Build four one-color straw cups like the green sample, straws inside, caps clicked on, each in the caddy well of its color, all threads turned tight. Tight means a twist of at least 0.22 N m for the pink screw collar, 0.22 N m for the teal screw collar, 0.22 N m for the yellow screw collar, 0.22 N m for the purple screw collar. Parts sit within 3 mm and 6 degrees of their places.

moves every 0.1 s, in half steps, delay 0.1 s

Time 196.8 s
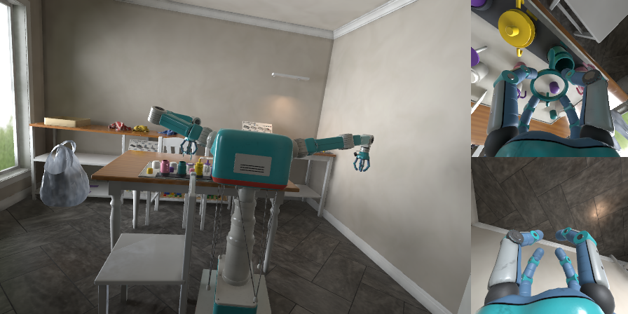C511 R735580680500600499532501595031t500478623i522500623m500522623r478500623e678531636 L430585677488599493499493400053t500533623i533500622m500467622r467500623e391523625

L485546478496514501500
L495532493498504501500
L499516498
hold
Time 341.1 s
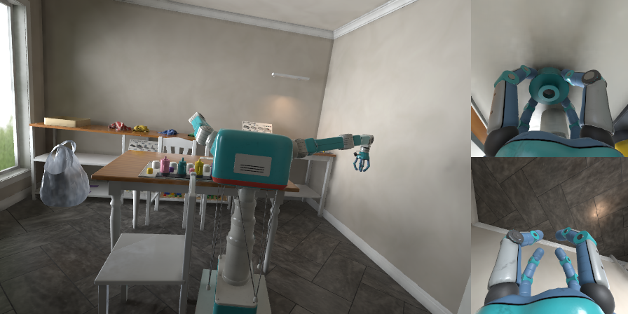C511 R735580680500600499532501595031t500478623i522500623m500522623r478500623e678531636 L484621731499600500584500446052t500532622i533500623m500466623r467500623e441528688

L475430469499448498500
L466436462500432500500
L460448458500422500500e468442461
L459460456500418500500e470448460
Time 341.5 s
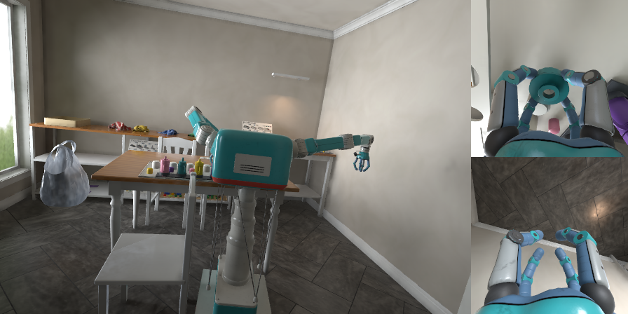C511 R735580680500600499532501595031t500478623i522500623m500522623r478500623e678531636 L478607725500600500599500486052t500532622i533500623m500466623r467500623e433514680

L459470456500418500500e470458460
L459476456499418498500e459476460
L458476454499416498500e452488459
L457478455500416500500e447496456
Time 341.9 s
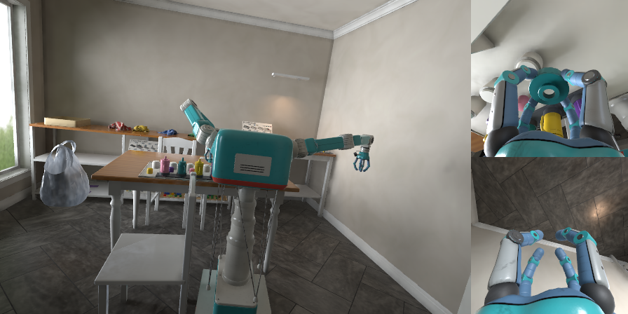C511 R735580680500600499532501595031t500478623i522500623m500522623r478500623e678531636 L469601715500600500588499547052t500532622i533500623m500466623r467500623e424507671

L458480454498416501500e447504456
L459478456497416499500e450504453
L457478457499416498500e450506449
L457478457500416500500e451508446
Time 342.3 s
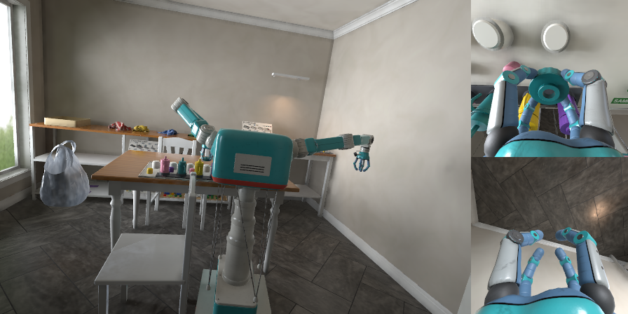C511 R735580680500600499532501595031t500478623i522500623m500522623r478500623e678531636 L460596706501600500542500591052t500532622i533500623m500466623r467500623e412508660

L458478454500416500500e459504443
L459478456500416500500e458510441
L459480456498416501500e457518439
L457480455498416501500e463516437
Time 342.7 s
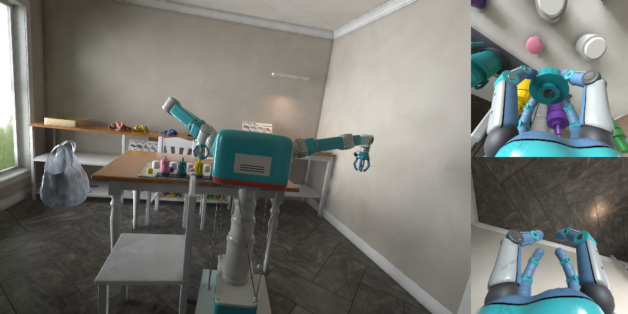C511 R735580680500600499532501595031t500478623i522500623m500522623r478500623e678531636 L451592697500600501488499599052t500532622i533500623m500466623r467500623e404509650

L458478454499416498500
L459478456499416498500
L457480457498416501500
L457480457498418501500
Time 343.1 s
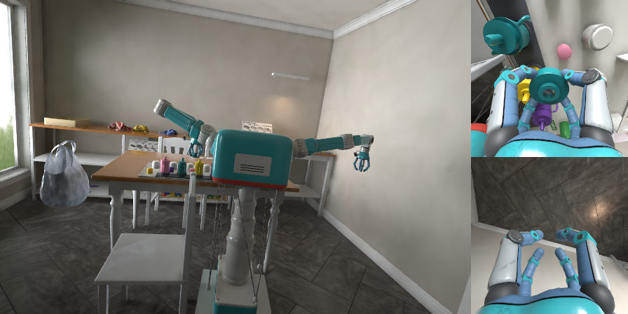C511 R735580680500600499532501595031t500478623i522500623m500522623r478500623e678531636 L442588688501600500431500572052t500532622i533500623m500466623r467500623e396514635

L459482456500418500500
L458488454500416500500
L459494456500418500500
L461508460500422500500
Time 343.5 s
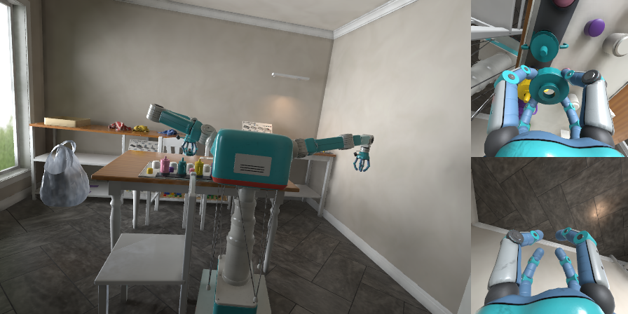C511 R735580680500600499532501595031t500478623i522500623m500522623r478500623e678531636 L432585678500600501401500517052t500532622i533500623m500466623r467500623e391522619

L465522464497430499500
L478526476497456499500
L492524490500482500500
L499514496501494502500
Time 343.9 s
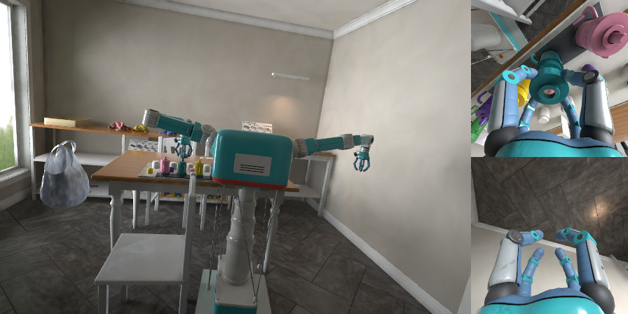C511 R735580680500600499532501595031t500478623i522500623m500522623r478500623e678531636 L425589671500600500405500468052t500532622i533500623m500466623r467500623e390528608

hold
hold
L500498500
hold
hold
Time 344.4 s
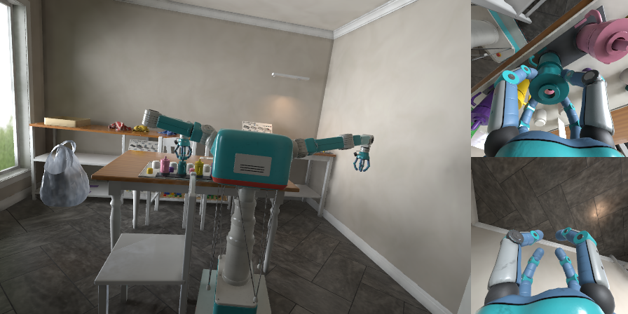C511 R735580680500600499532501595031t500478623i522500623m500522623r478500623e678531636 L425591670500600500406500466052t500532622i533500623m500466623r467500623e390528608

hold
L501504502
L500510504
L499512503
L500510500
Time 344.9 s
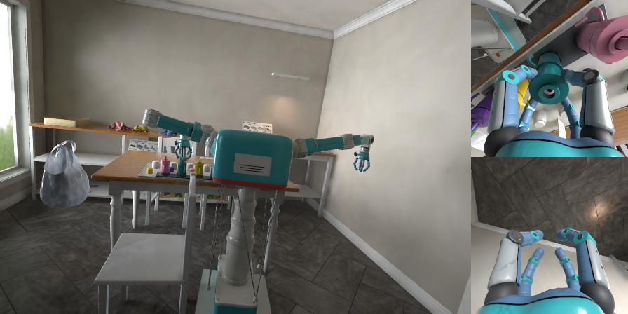C511 R735580680500600499532501595031t500478623i522500623m500522623r478500623e678531636 L425593671500600500406500466052t500532622i533500623m500466623r467500623e390527609

L500504500
L500500500
hold
Li457499474r543499474
hold
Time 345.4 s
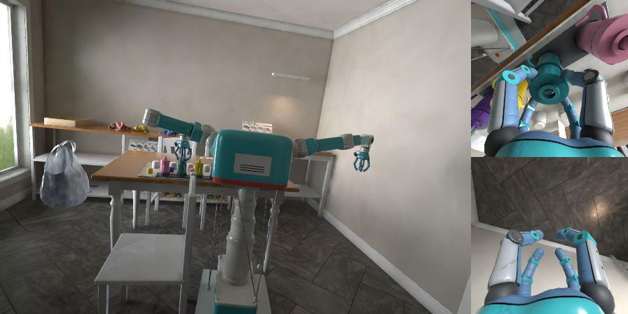C511 R735580680500600499532501595031t500478623i522500623m500522623r478500623e678531636 L425594671500600500406500466052t500532622i533500623m500466623r467500623e390527609

Li457499474r543499474
Li457499474r543499474
Li457499474r543499474
Li457499474r543499474
Li457499474m500544472r543499474
Li457499474r543499474
L499500498i457499474r543499474
L499504498i457499474r543499474
L500510500i457499474r543499474
L500514500i457499474r543499474
L499514498i457499474r543499474
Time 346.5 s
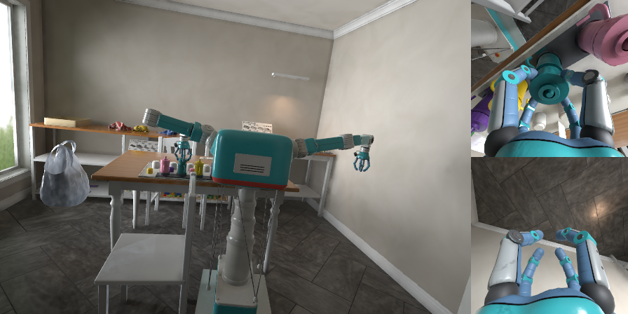C511 R735580680500600500532501595031t500478623i522500623m500522623r478500623e678531636 L425596671500600500406500466052t500532622i533500622m500466623r467500623e390527610

L499514498i457499474r543499473
Li457499474r543499473
hold
hold
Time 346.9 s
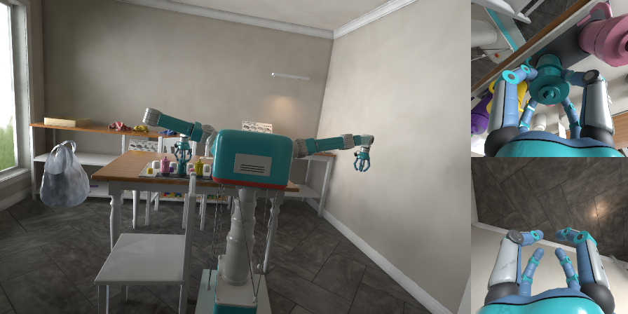C511 R735580680500600500532501595031t500478623i522500623m500522623r478500623e678531636 L425597671499600500406499466052t500532622i532500622m500467623r467500623e390527610

L499502498
L499492498
L499486498
L499482498502500499500
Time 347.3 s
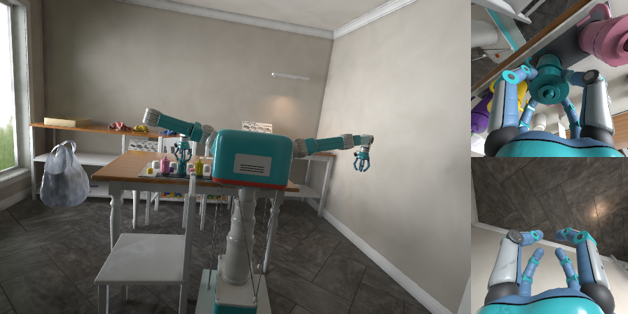C511 R735580680500600499532501595031t500478623i522500623m500522623r478500623e678531636 L425596671500600500406500466052t500532622i532500622m500467623r467500623e390527610

hold
L500494500
hold
hold
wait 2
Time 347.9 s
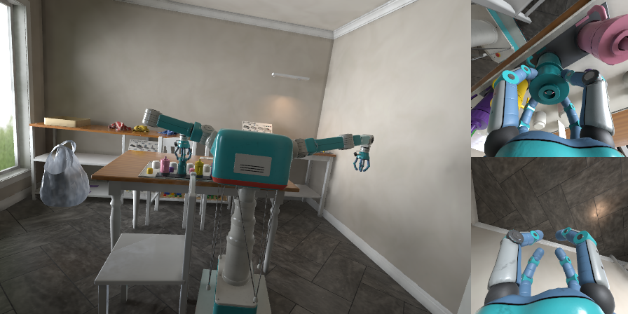C511 R735580680500600500532501595031t500478623i522500623m500522623r478500623e678531636 L425594671500600500406500466052t500532622i532500622m500467623r467500623e390527609

hold
L500500500
L500504500
L500510500
L500514500
L499514498
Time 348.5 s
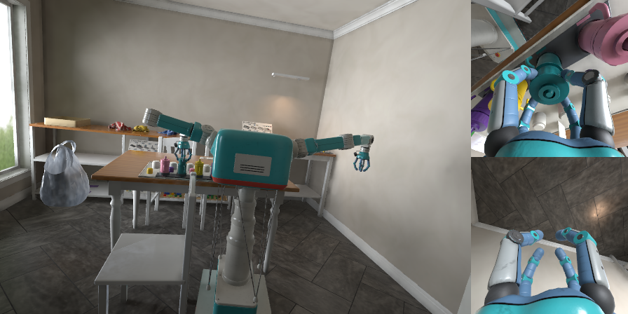C511 R735580680500600500532501595031t500478623i522500623m500522623r478500623e678531636 L425597671500600500406500466052t500532622i532500622m500467623r467500623e390527610

L499514498
hold
hold
L499504498
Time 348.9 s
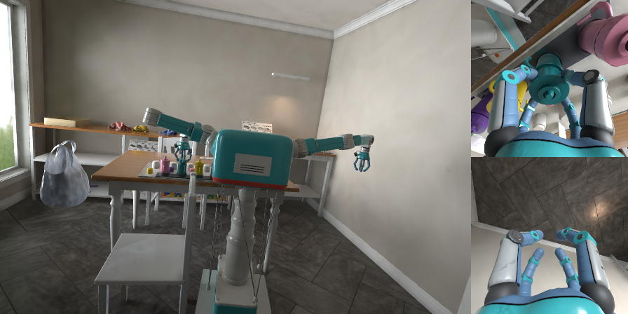C511 R735580680500600500532501595031t500478623i522500623m500522623r478500623e678531636 L425597671500600500406500466052t500532622i532500622m500467622r467500623e390526610

L499494496
L499488498
L499482498
hold
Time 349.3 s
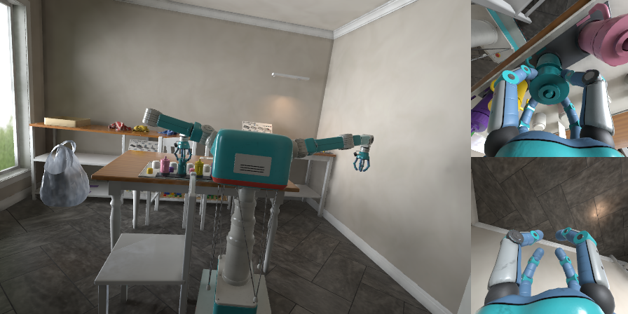C511 R735580680500600499532501595031t500478623i522500623m500522623r478500623e678531636 L425595671500600500406500466052t500532622i532500622m500467623r467500623e390527610

hold
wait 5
L500500500
L500504500
L499508498
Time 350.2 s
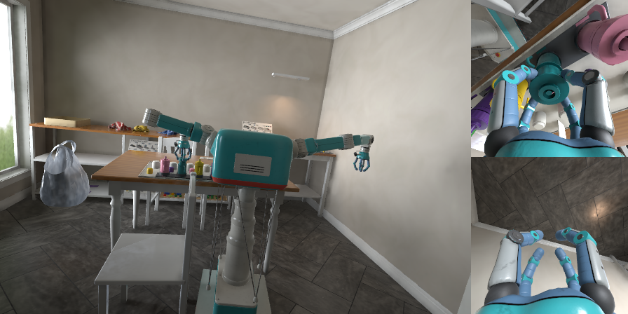C511 R735580680500600500532501595031t500478623i522500623m500522623r478500623e678531636 L425595671500600500406500466052t500532622i532500622m500467623r467500623e390527609

L499512498
L501514497
L502512499
L499512498m500543474
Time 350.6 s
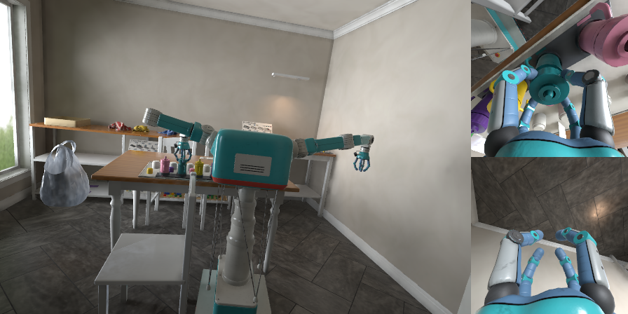C511 R735580680500600500532501595031t500478623i522500623m500522623r478500623e678531636 L425597671500600500406500466052t500532622i532500622m500467622r467500623e390527610

hold
hold
L497502499
L497492499
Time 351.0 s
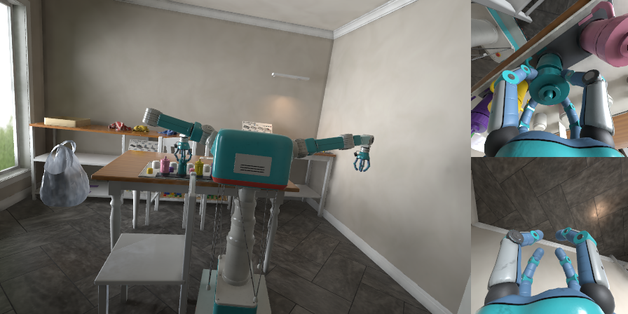C511 R735580680500600500532501595031t500478623i522500623m500522623r478500623e678531636 L425597671501600500406501466052t500532622i532500622m500467622r467500622e390526610

L497486499
L499482498
hold
L500494500
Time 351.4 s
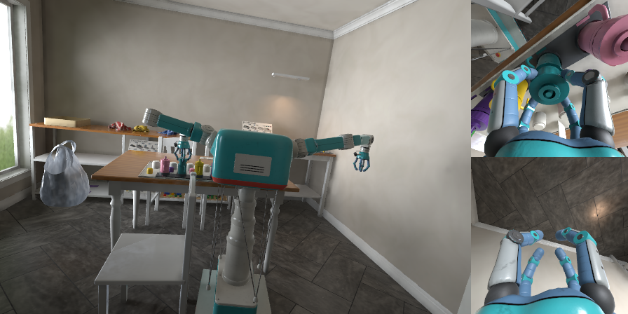C511 R735580680500600499532501595031t500478623i522500623m500522623r478500623e678531636 L425595671500600500406500466052t500532622i532500622m500467622r467500623e390527609

hold
hold
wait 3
L501500497
L501504497
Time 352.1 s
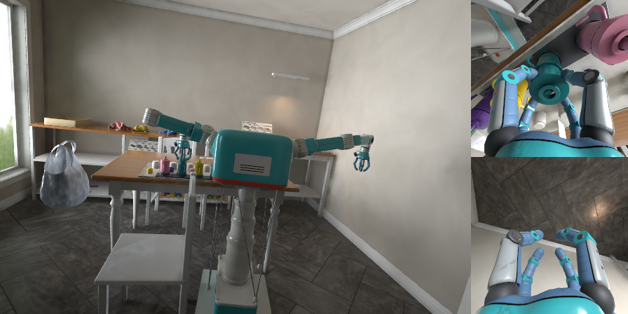C511 R735580680500600500532501595031t500478623i522500623m500522623r478500623e678531636 L425594671500600500406500466052t500532622i532500622m500467622r467500623e390527609

L501510497
L502514499
L500514500
L500512500
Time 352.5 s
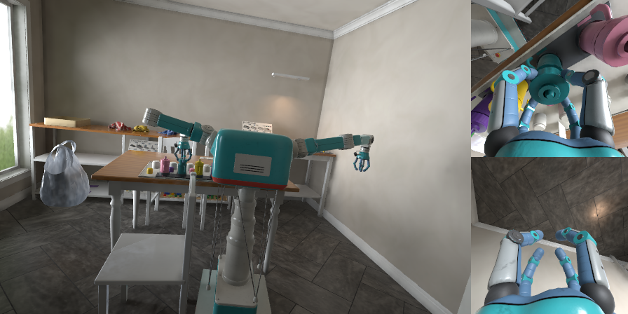C511 R735580680500600500532501595031t500478623i522500623m500522623r478500623e678531636 L425597671500600500406500466052t500532622i532500622m500467622r467500623e390526610

L499506498
hold
hold
L500502500
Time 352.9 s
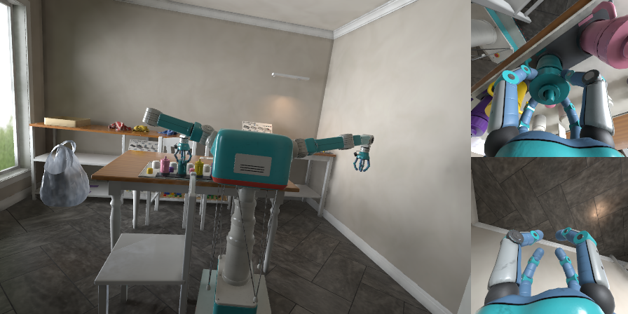C511 R735580680500600500532501595031t500478623i522500623m500522623r478500623e678531636 L425598671500600500406500466052t500532622i532500622m500467622r467500622e390526610

L500504500500504500500
L499504498500528500500
L499504498500558500500
L500504500500582500500
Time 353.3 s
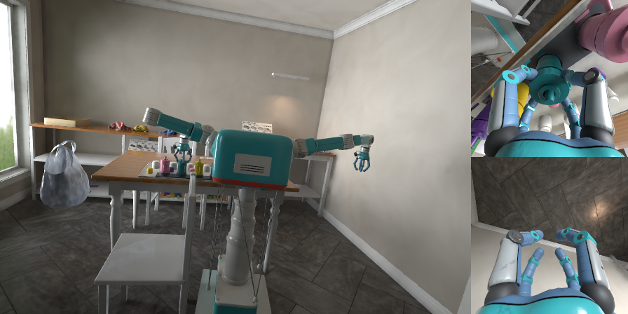C511 R735580680500600500532501595031t500478623i522500623m500522623r478500623e678531636 L425599671500600500401500487052t500532622i532500622m500467622r467500622e390526610

L500504500500600500500
L499504498500608500500
L499504498500608500500e498508501
L499504498500608500500
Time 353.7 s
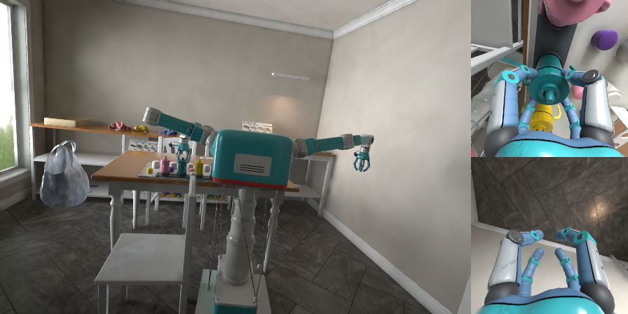C511 R735580680500600500532501595031t500478623i522500623m500522623r478500623e678531636 L425599671500600500420500560052t500532622i532500622m500467622r467500622e390526610

L499504498501608502500
L499504498501608502500
L499504498498610501500
L499504498498610501500
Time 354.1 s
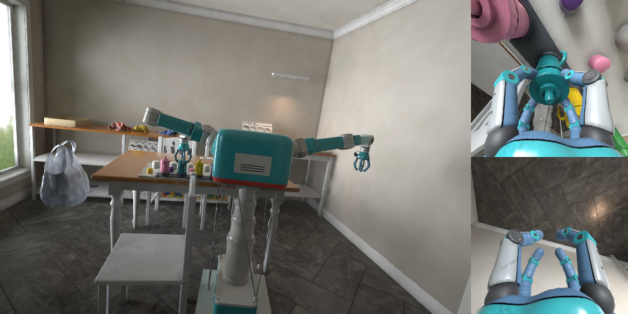C511 R735580680500600499532501595031t500478623i522500623m500522623r478500623e678531636 L425599671500600500478500598052t500532622i532500622m500467622r467500622e390526610

L499504498501608502500
L499504496501608502500e499506498
L499504496500608500500
L497504499500608500500i457500473m500543476
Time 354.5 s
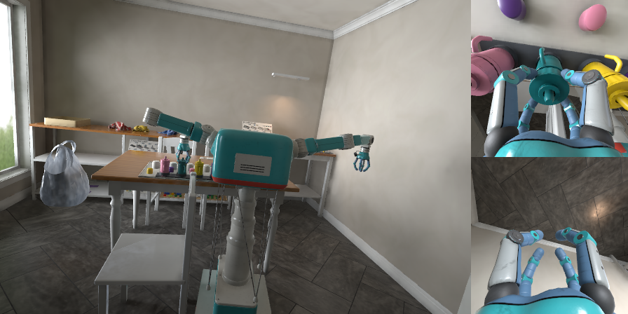C511 R735580680500600499532501595031t500478623i522500623m500522623r478500623e678531636 L425599671500600500556500583052t500532622i532500622m500467622r467500622e390526611

L497504499501608502500
L499504498501610502500
L499504498501610502500
L497504499500608500500
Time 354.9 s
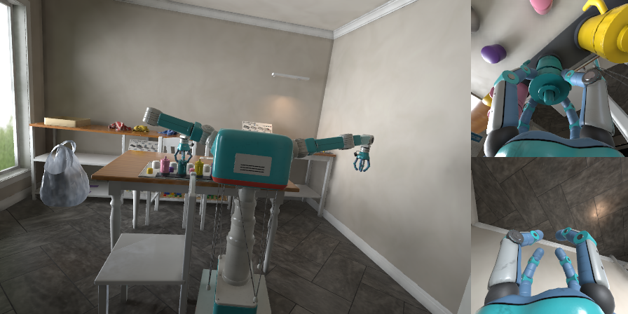C511 R735580680500600500532501595031t500478623i522500623m500522623r478500623e678531636 L425599671500600500599500516052t500532622i532500622m500467622r467500622e390526611

L497504499500608500500e499504498
L497504499501608502500
L499504498501608502500
L497504499500610500500
